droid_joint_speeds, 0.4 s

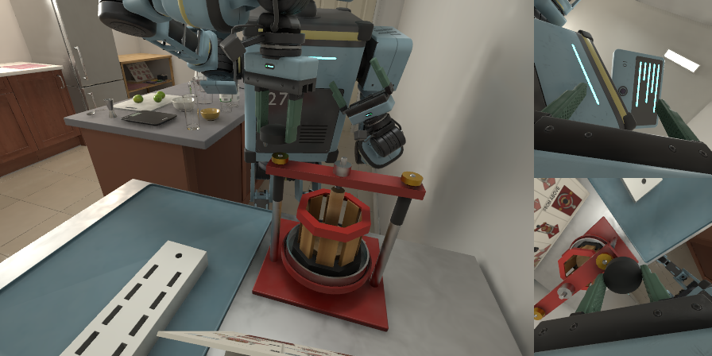R joints 125 27 -98 93 111 -92 110, 457 -108 1179, 0 0 -100, -70 -71 0, 55. L joints -2 12 -10 140 -32 62 -137, 193 113 1234, -18 -58 79, 58 59 56, 110. Torso joints 502. Base. Camera 897 -156 1337, -86 7 -50, 6 100 3

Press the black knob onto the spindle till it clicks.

[-0.06, -0.74, 0.01, -1.05, 0.03, -0.11, -0.28, 0.62, 0.00, 0.00, 0.00, -0.01, 0.00, 0.00, 0.00, 0.00, 0.001, 0.000, 0.000, 0.000]
